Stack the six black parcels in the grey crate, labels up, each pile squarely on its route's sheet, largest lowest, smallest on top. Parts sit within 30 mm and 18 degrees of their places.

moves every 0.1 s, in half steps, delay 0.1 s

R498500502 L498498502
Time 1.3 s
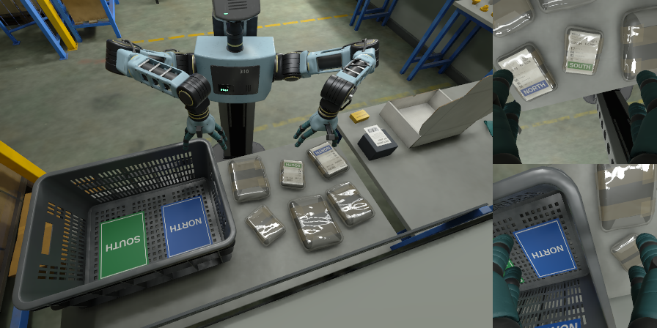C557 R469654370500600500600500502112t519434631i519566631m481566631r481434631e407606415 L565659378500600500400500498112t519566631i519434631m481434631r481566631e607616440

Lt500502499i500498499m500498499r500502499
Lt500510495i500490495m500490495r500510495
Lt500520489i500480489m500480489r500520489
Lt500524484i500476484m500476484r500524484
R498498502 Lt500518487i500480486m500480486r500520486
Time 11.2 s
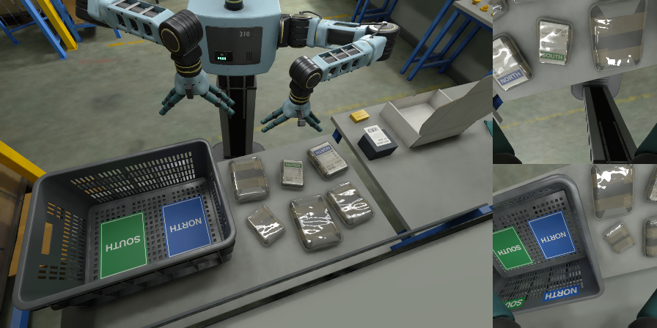C557 R469617370500600500600500502112t519406613i519594613m481594613r481406613e407568415 L542649383500600500400500497112t519595613i519405613m481405613r481595613e605596426

L500500500 B524497533
B534496547
B542495558
B548494566
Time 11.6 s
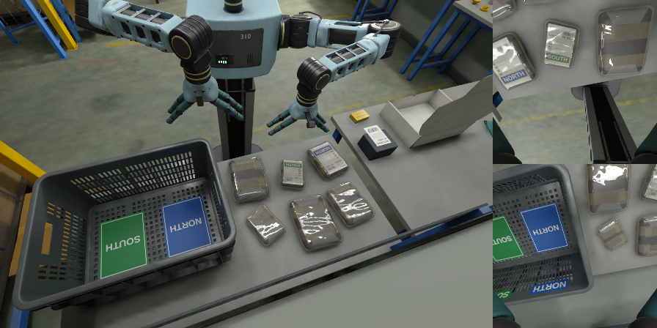C557 R477616361500600500600500510112t519406613i519594613m481594613r481406613e412569400 L549649380500600500401500489112t519595613i519405613m481405613r481595613e609596427

B553494572
B555495575
B554495575
B551495571
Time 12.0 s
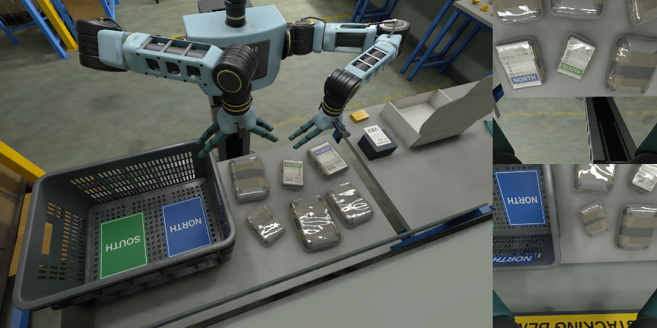C557 R501617338500600500596500530112t519406613i519594613m481594613r481406613e429568364 L567649371500600500405500469112t519595613i519405613m481405613r481595613e616596430

B547495564
B540496554
B531496543
B521497530
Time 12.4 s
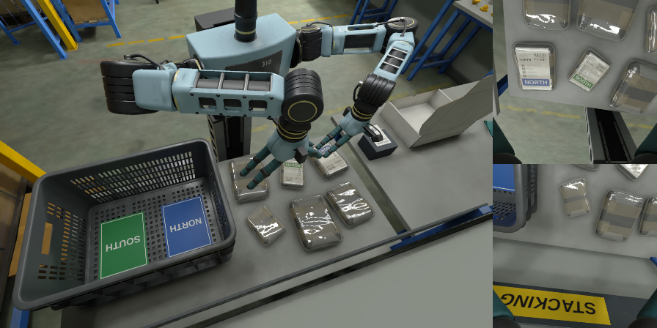C557 R524617323500600500589500545112t519406613i519594613m481594613r481406613e451568335 L585649367500600500411500454112t519595613i519405613m481405613r481595613e623596435

B510498515
hold
hold
hold
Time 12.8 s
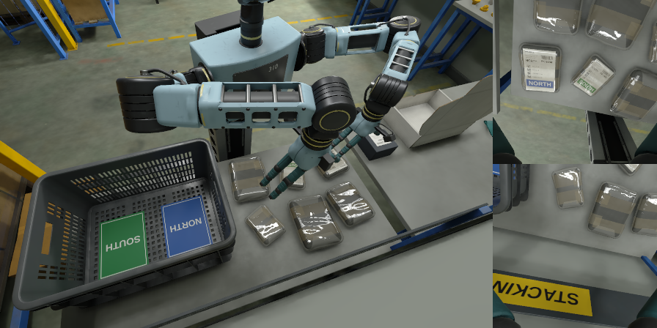C557 R535617319500600500586500552112t519406613i519594613m481594613r481406613e458568328 L592649367500600500415500447112t519595613i519405613m481405613r481595613e625596437

hold
hold
hold
hold
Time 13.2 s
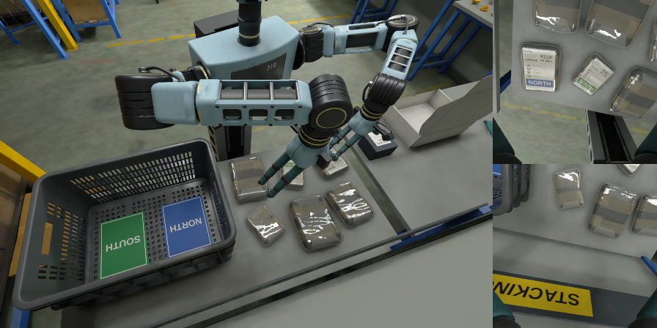C557 R535617319500600500586500552112t519406613i519594613m481594613r481406613e459568328 L591649367500600500415500447112t519595613i519405613m481405613r481595613e624596437

hold
hold
hold
hold
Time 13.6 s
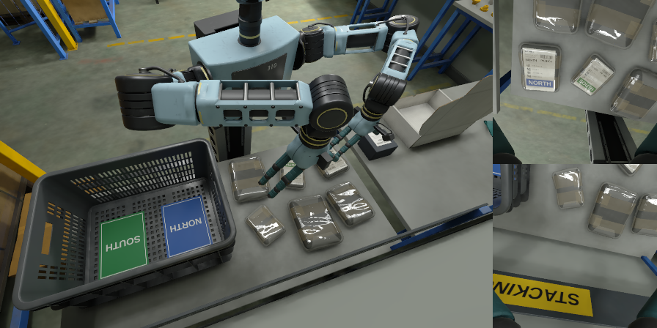C557 R534617319500600500586500552112t519406613i519594613m481594613r481406613e459568328 L591649368500600500415500447112t519595613i519405613m481405613r481595613e624596437

L495510495500502500500
L492522485500504500500
L483550468500508500500
L479574450500510500500
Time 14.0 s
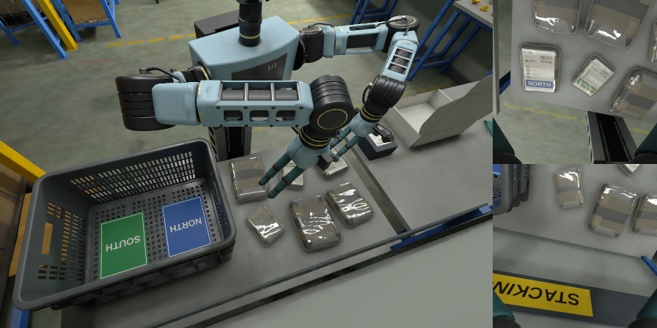C557 R535617319500600500586500552112t519406613i519594613m481594613r481406613e459568328 L591651367500600500414500448112t519595613i519405613m481405613r481595613e624596436

L470600433500514500500
L467616420498516500500
L463630412498518498500
L461634411498520498500e458552391
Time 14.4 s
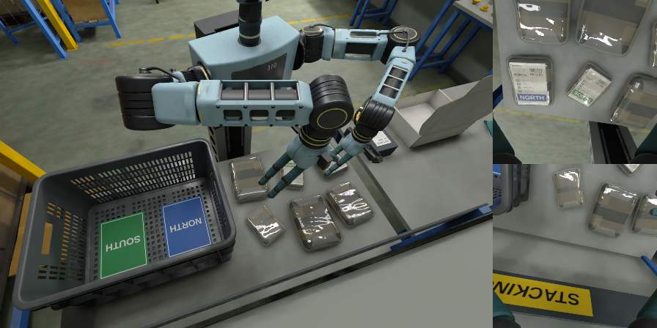C557 R535617319500600500586500552112t519406613i519594613m481594613r481406613e459568328 L587665357499600501411500454112t519595613i519405613m481405613r481595613e623600424

L461636411498520498500e451556394
L461634413496520501500
L464632414496520501500
L467632420496518501500
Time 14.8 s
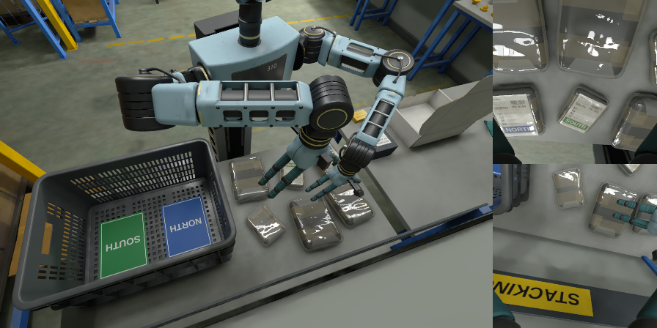C557 R535617319500600500586500552112t519406613i519594613m481594613r481406613e459568328 L581687342500600502407500464112t519595613i519405613m481405613r481595613e615609406

L470624433496516499500
L476614447496512499500
L483588468496508499500
L492562483
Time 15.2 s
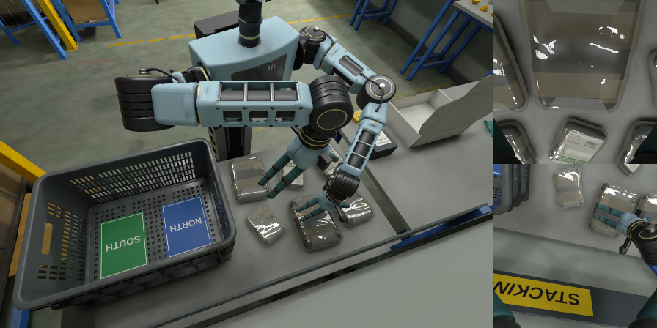C557 R534617319500600500586500552112t519406613i519594613m481594613r481406613e459568328 L576708330500600502404500473112t519595613i519405613m481405613r481595613e604622394

L497532494
hold
hold
L500500502
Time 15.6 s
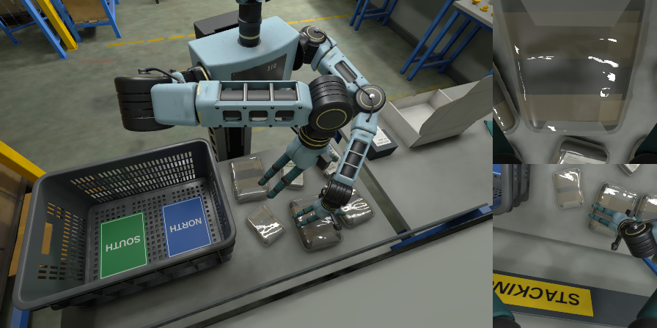C557 R534617319500600500586500552112t519406613i519594613m481594613r481406613e458568328 L575716328500600501403500475112t519595613i519405613m481405613r481595613e599627392

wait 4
L500498502
hold
hold
L500510500
L500526500500502500500
L498548498
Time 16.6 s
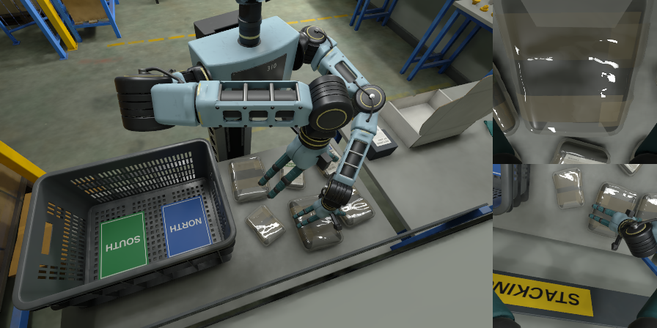C557 R534617319500600500586500552112t519406613i519594613m481594613r481406613e459568328 L576716327500600500403500475112t519595613i519405613m481405613r481595613e599627392

L498562498
L498558500
L498544502
hold
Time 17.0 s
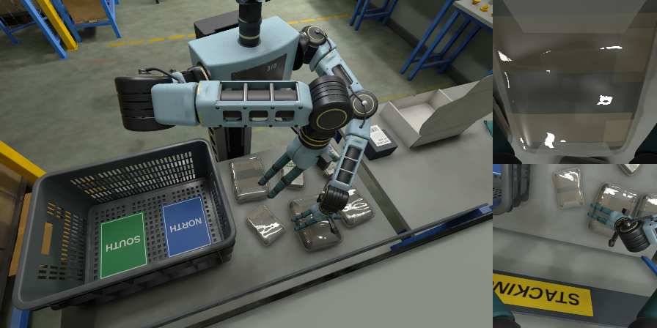C557 R534617319500600500586500552112t519406613i519594613m481594613r481406613e459568328 L576725327500600501403500475112t519595613i519405613m481405613r481595613e595632391

L499510504
hold
Lt500493505i500507505m500507505r500493505
Lt500486509i500514509m500514509r500486509
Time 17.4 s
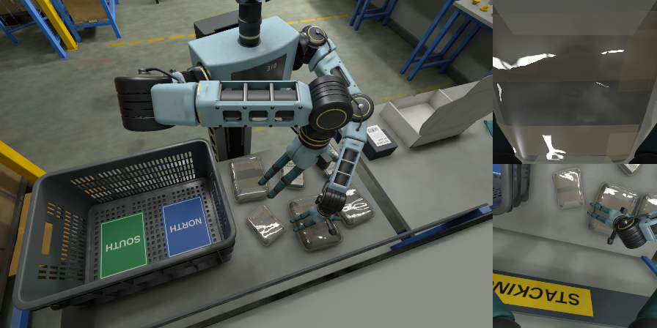C557 R534617319500600500586500552112t519406613i519594613m481594613r481406613e458568328 L575728327500600500403500475112t519595613i519405613m481405613r481595613e594634391

Lt500488507
L500498502t500488507i500511506m500511506r500489506
Lt500500501i500501501m500500501r500501500
Lt500498502i500504503m500504503r500497502
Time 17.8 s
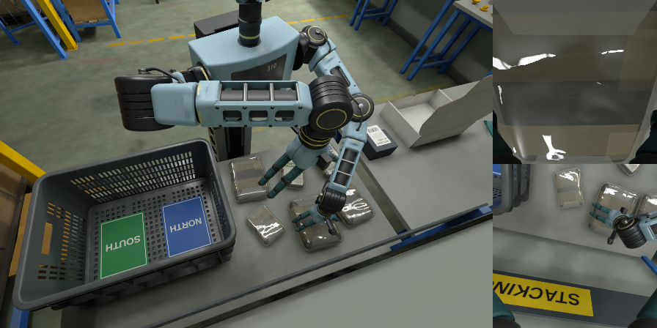C557 R534617319500600500586500552112t519406613i519594613m481594613r481406613e459568328 L575728327500600500403500475112t519584620i519415619m481415619r481584620e594634391

Lt500497502i500505504m500505504
Lr500496503
Lm500505503
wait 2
L495502505
L487502510
L478500517498496500500r500497502
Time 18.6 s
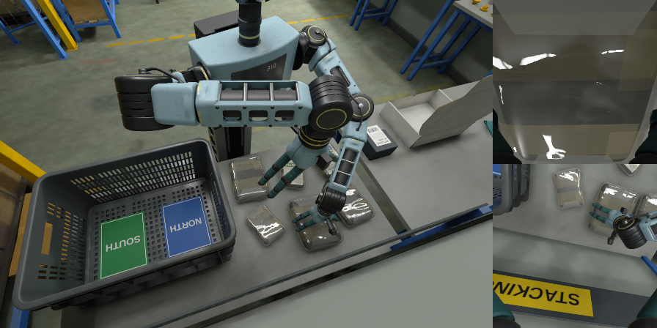C557 R534617319500600500586500552112t519406613i519594613m481594613r481406613e459568328 L575728327500600500403500475112t519584620i519415620m481415620r481584620e594634391

L469500523
L469500523500496502500
L474500520500496502500t500498501i500504502m500504502r500498501
L484498512t500499501i500501501m500501501r500499501
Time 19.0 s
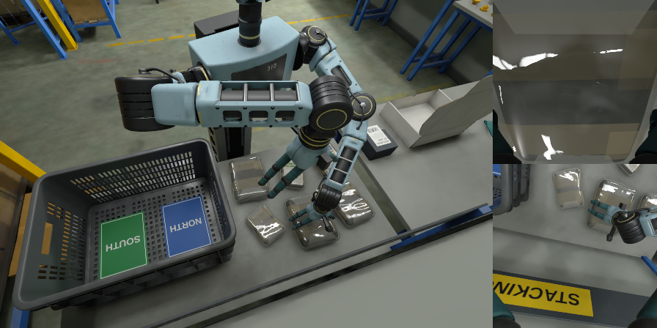C557 R534617319500600500586500552112t519406613i519594613m481594613r481406613e459568328 L572728329500600499403500474112t519584620i519415620m481415619r481584620e595633391

L493496507t500502499i500498499m500499499r500501499
L497492505t500504498i500496498m500496498r500504498
L499488504t500506496i500494496m500494496r500507496
L498476502t500508494i500494496m500493495r500507495
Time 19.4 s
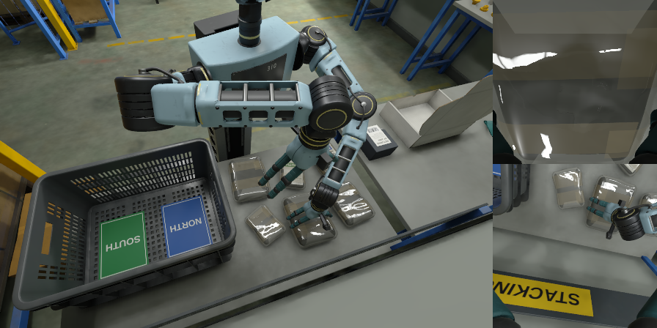C557 R534617319500600500586500552112t519406613i519594613m481594613r481406613e459568328 L570727331500600500404499473112t519586619i519413619m481413618r481586620e596633392

L498462502i500496496m500495496r500506495
L498436502t500504496i500497497
L500416502m500498498
L500418502
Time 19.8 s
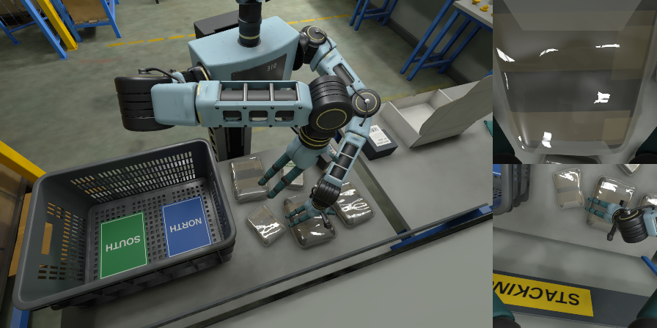C557 R534617319500600500586500552112t519406613i519594613m481594613r481406613e458568328 L570722331499600499404499473112t519593614i519406614m481407614r481593614e598630392

L500432502r500501499
L500458502
Lt500504497
hold
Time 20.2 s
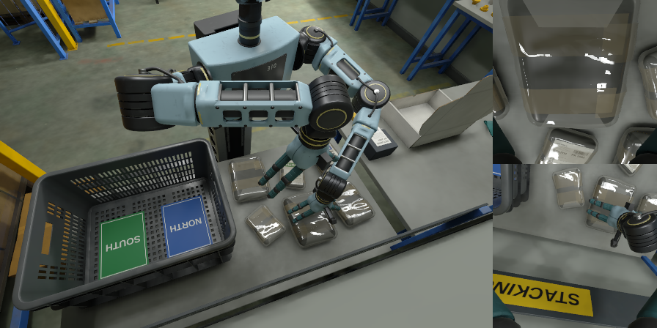C557 R534617319500600500586500552112t519406613i519594613m481594613r481406613e458568328 L570711331499600499404499473112t519591616i519406613m481406613r481594613e602623393

L498498502
hold
hold
R501508506498492500500t500513509i500487509m500487509r500513509 L502500512498504502500t500486508i500513508m500513508r500487508
R505522507498480502500 L504500526495506505500t500486509m500513509
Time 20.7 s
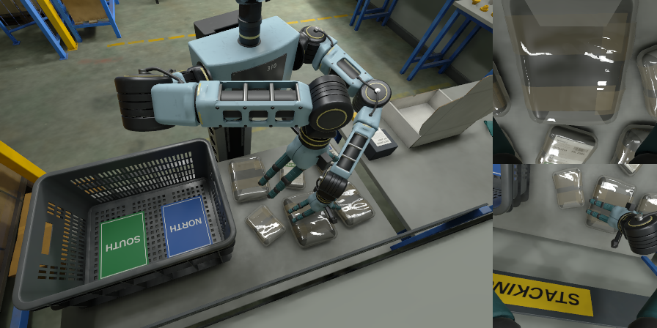C557 R534617319500600500586500552112t519406613i519594613m481594613r481406613e459568328 L570710331499600500404499473112t519594613i519406614m481407614r481594614e602623393

R512546512497458505500t500512508i500488508m500488508r500512508 L507500550491514511500t500488507m500513508
R519568518495438509500t500510506i500489507m500489507r500511507 L510500571486518518500t500488508i500510506m500512508r500490506
R525590523493420511500t500509505i500490506m500490506r500510506 L514500597483526525500t500488508i500511507m500511507r500489507e576492596
R528604528491406511500t500508505i500491506m500491506r500509506 L514502613480530531500t500488508i500512508m500512508r500488508e579492620
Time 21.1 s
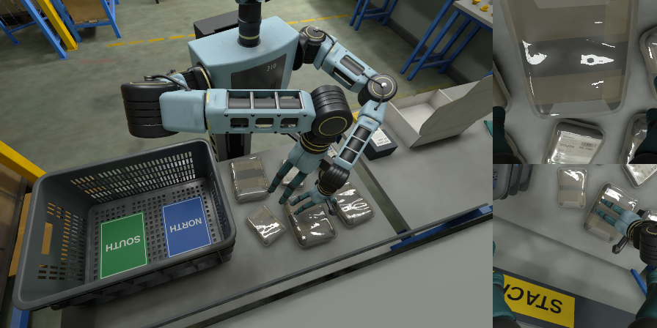C557 R536625321497600498570504571112t519423625i519579624m481579624r481421624e461571326 L571710338493600494402492480112t519576625i519421623m481423625r481579623e609622400

R530614530490396512500t500506503i500493504m500493504r500507504 L514504611482530531500t500495503i500511506m500506503r500489506
R528620530487390510500t500505503i500494504m500494504r500506504 L509508596486526526500t500496502i500505503m500506503r500495503
R528624530485388508500t500505503i500494503m500494503r500506503 L505508568491518519500t500496501i500503501m500505502r500497501
R528626528484388504500t500499500i500497501m500497501r500503501 L502508544494512513500t500493502i500506502m500510503r500494502
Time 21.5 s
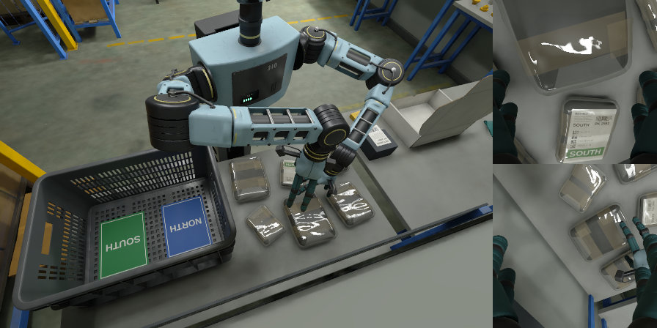C557 R542643325494599489519512597112t519430629i519570629m481570629r481429629e468577323 L573711355476596487403475498112t519567630i519431630m481432630r481569630e620621418

R528626528484388502500t500506502i500488504m500488504r500512504e539542490 Lt500499501i500502501m500502501r500498501
R526624529484388498500t500502501i500498501m500498501r500502501 L499504510t500502500m500498500
R526624529483388496500t500508503i500491503m500491503r500509503 Lm500496499
R526624529483388492500t500499500i500503499m500503499r500497499
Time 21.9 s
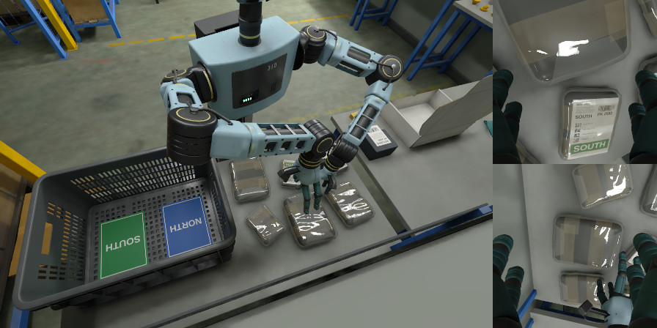C557 R547664329503598478457520588112t519434631i519564632m481564632r481436632e475584322 L573712359471595486404471502112t519566631i519434631m481434631r481566631e622622425

R526624529484388490500
R526624527486388490500e517558490
R524624525488394488500i500503499m500503499r500497499e515558492
R521622523490402487500
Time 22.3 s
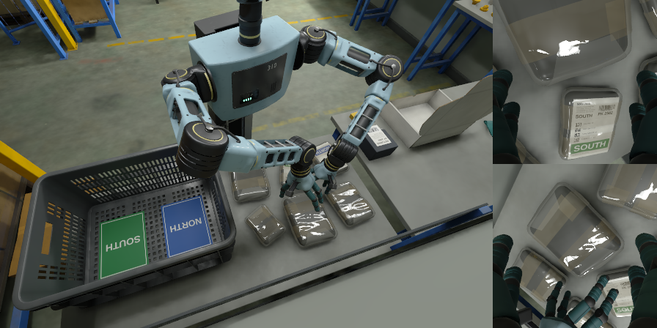C557 R552685333521595478415529543112t519434631i519565631m481565631r481435631e479593320 L573712359471595486404471502112t519566631i519433631m481433631r481567631e622622425

R517614518492418487500
R512602514493436491500e501580492
R507580507495458493500e499570494
R503558504497478496500e495556497
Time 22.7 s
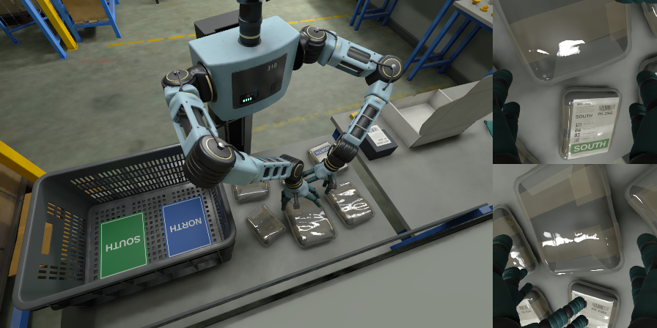C557 R556703337534593487406535500112t519433631i519567631m481567631r481433631e482604319 L573712359471595486404471502112t519566631i519433631m481433631r481567631e622622425

R500532500e500530500
R498514500500498498500
hold
hold
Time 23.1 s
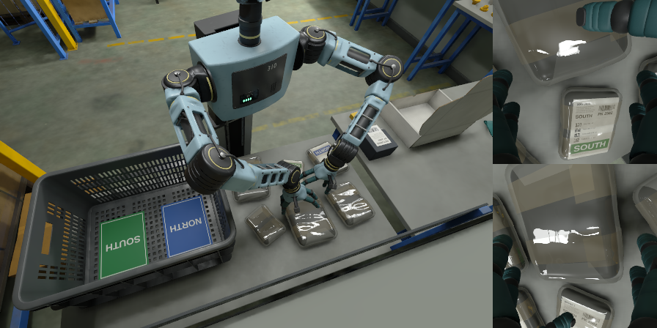C557 R556709337537592488407536493112t519433631i519567631m481567631r481433631e482611319 L573712359471595486404471502112t519566631i519433631m481433631r481567631e622622425

hold
R498498500
hold
L496498501
R498496500
L496498501500502500500
hold
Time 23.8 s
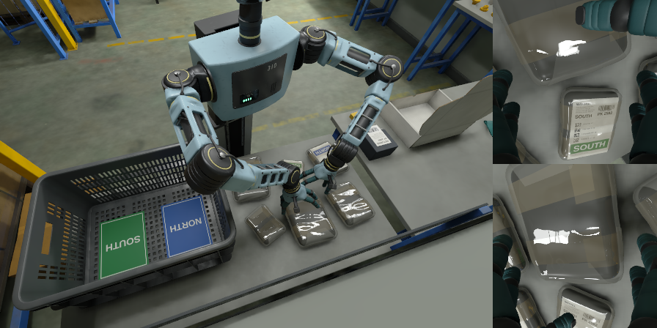C557 R556709337537592488407536493112t519433631i519567631m481567631r481433631e481611319 L573712359471595486404471502112t519566631i519433631m481433631r481567631e622622425

hold
hold
R496510501 L498508502
R494522503e494528499 L496520503
R492542503e490548499 L496540503
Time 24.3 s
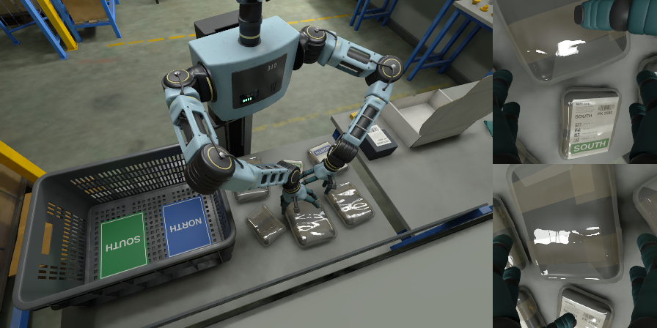C557 R556709337537592488407536493112t519433631i519567631m481567631r481433631e481611319 L573712359471595486404471503112t519566631i519433631m481433631r481567631e622622425

R494556503e497560505 L494556501
R505560503 L486560498
R517554506 L477554495500500500500
R525536509500502498500 L471536494
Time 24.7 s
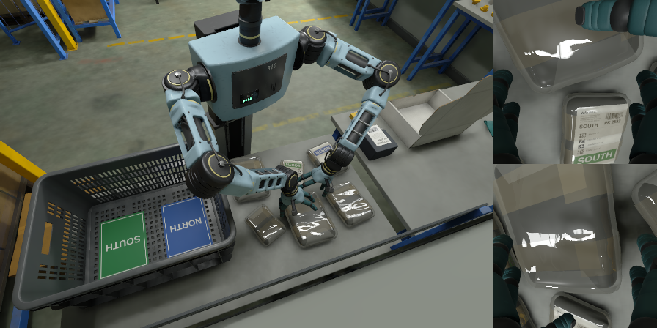C557 R556717337537592488407536494112t519433631i519567631m481567631r481433631e481619319 L572720359470595487404470503112t519566631i519433631m481433631r481567631e621626422

R526520511 L471518494
R518506510 L477506495
Rm500496502 Li500505503
Rm500493503 Li500510505
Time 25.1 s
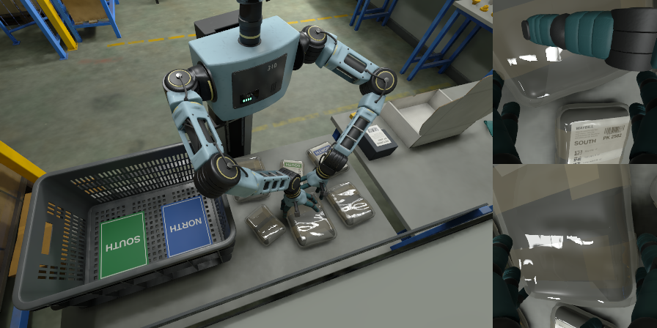C557 R560722338537592488407536494112t519433631i519567631m481573628r481433631e484623321 L568724358471595487404471502112t519566631i519426627m481433631r481567631e618629419

Rm500490504 Li500513506
Rm500488505 Li500515507
Rm500487506 Li500517507
Rm500485506 Li500519507
Rm500484507 Li500520508
R500492502497500496500m500482507 L494494503498502502500i500521508
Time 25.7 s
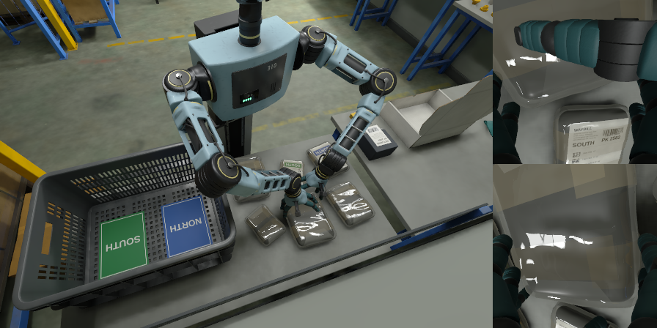C557 R560722338536592488407536494112t519433631i519567631m481574627r481433631e485623322 L568724358472595486404472502112t519566631i519426627m481433631r481567631e618629419

R499478504493500493500m500481507 L495482505493502505500i500522508
R497454506486500486500m500479507 L497464506485504506500i500523508
R492424513475498477500m500478508 L497438510475506508500i500523507
R488396518468498472500m500477508e469466482 L498416514467506507500i500523507
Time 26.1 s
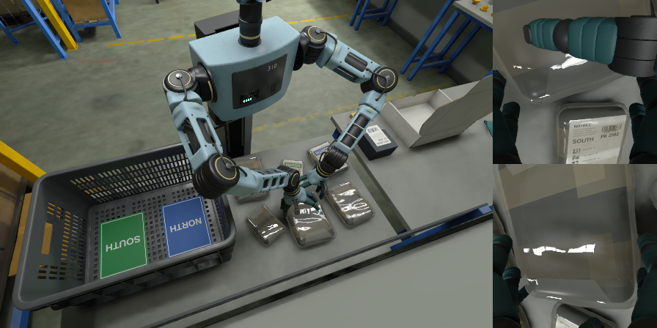C557 R559718338539591484408538491112t519433631i519567631m481573628r481433631e483623321 L569721358470594482405470503112t519566631i519429629m481433631r481567631e620628421

R489378520464498471500m500477508e473458484 L498398514462506503500i500523507
R491368519462498475500m500477507e486446488 L498390512460506502500i500523506
R494366517465498481500m500477507e499444496 L495384509463506497500i500523506
R499370510476500487500 L497384505475504497500
